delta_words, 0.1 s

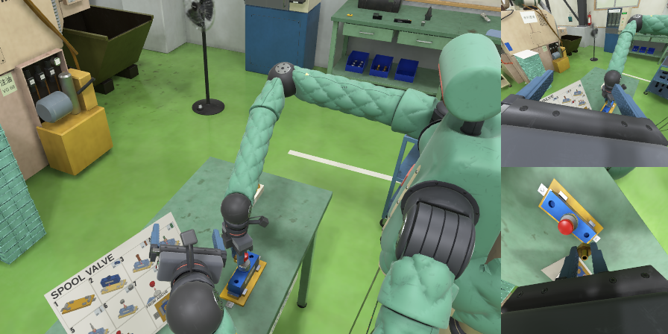R -34 998 848, 1 100 0, 51 0 -86, 23. L -125 603 572, -20 19 96, 95 27 14, 110. Base. Camera 1169, 0 60 80, 100 -1 0

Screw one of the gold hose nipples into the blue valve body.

R left 5 down 44 near 8 ccw 1 tipleft 1 close 4 L away 1 tipaway 0 B500500500
